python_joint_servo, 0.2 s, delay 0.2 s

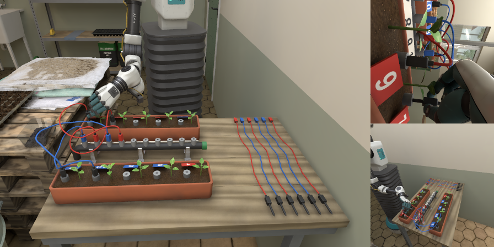R joints 5 9 79 -61 -49 22, 482 -438 107, 2 -84 -54, 98 -10 19, 1, tips 12 35 124, 16 59 125, 6 44 68, -10 41 61, -22 41 54. Torso joints 439. Base. Camera 1362 -306 586, -81 22 -53, 26 97 1
arm.servo_j([0.090, 0.164, 1.379, -1.064, -0.855, 0.378])
arm.gripper.move(0.001)
arm.move_thumb(0.012, 0.035, 0.124)
arm.move_index(0.016, 0.059, 0.125)
arm.move_middle(0.006, 0.044, 0.068)
arm.move_ring(-0.010, 0.041, 0.061)
arm.move_little(-0.022, 0.041, 0.054)
torso.move(0.439)
base.move(0.000, 0.000, 0.000)

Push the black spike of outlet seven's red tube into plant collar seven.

arm.servo_j([0.091, 0.322, 1.641, -0.280, -1.027, 0.047])
arm.gripper.move(0.009)
arm.move_thumb(0.016, 0.030, 0.124)
arm.move_index(0.015, 0.064, 0.125)
arm.move_middle(0.006, 0.044, 0.074)
arm.move_ring(-0.010, 0.040, 0.066)
arm.move_little(-0.022, 0.040, 0.058)
